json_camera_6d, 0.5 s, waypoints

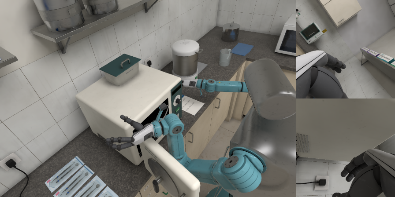R 225 -119 1345, -50 -23 83, -85 -6 -53, 37, tips 15 21 124, 21 73 125, 4 73 125. L -117 113 691, -95 -25 20, 31 -66 68, 96, tips 15 12 123, 21 -106 124, 4 -106 125. Camera 1002, -12 -74 -66
{"right": {"position": [0.225, -0.119, 1.345], "rotation": [-0.165, 0.973, 0.164, -0.848, -0.055, -0.527], "gripper": 0.037, "thumb": [0.015, 0.021, 0.124], "index": [0.021, 0.073, 0.125], "middle": [0.004, 0.073, 0.125]}, "left": {"position": [-0.117, 0.113, 0.691], "rotation": [0.041, -0.711, -0.702, 0.315, -0.657, 0.685], "gripper": 0.096, "thumb": [0.015, 0.012, 0.123], "index": [0.021, -0.106, 0.124], "middle": [0.004, -0.106, 0.125]}}

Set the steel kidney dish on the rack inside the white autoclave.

{"right": {"position": [0.229, -0.081, 1.403], "rotation": [-0.485, 0.834, -0.264, -0.812, -0.541, -0.217], "gripper": 0.037, "thumb": [0.015, 0.020, 0.124], "index": [0.021, 0.073, 0.125], "middle": [0.004, 0.073, 0.125]}, "left": {"position": [-0.117, 0.113, 0.691], "rotation": [0.042, -0.711, -0.702, 0.315, -0.657, 0.685], "gripper": 0.096, "thumb": [0.015, 0.012, 0.123], "index": [0.021, -0.106, 0.124], "middle": [0.004, -0.106, 0.125]}}
